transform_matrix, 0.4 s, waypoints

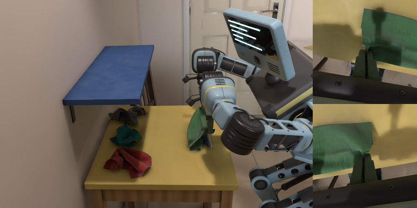R 450 -88 87, 0 1 -100, 0 -100 -1, 2. L 442 106 87, 1 0 -100, 1 -100 0, 2. Base. Camera 561 1156 715, 8 -90 -44, -100 -6 -5
right matrix: 1.000 0.001 0.003 0.450 0.001 -1.000 0.012 -0.088 0.003 -0.012 -1.000 0.087; gripper: 0.002
left matrix: 1.000 0.009 0.011 0.442 0.009 -1.000 0.002 0.106 0.011 -0.002 -1.000 0.087; gripper: 0.002
base: 0.000 0.000 0.000

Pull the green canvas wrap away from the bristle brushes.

right matrix: 1.000 0.001 0.005 0.511 0.001 -1.000 0.011 -0.087 0.005 -0.011 -1.000 0.112; gripper: 0.003
left matrix: 1.000 0.010 0.014 0.508 0.010 -1.000 0.003 0.106 0.014 -0.003 -1.000 0.117; gripper: 0.003
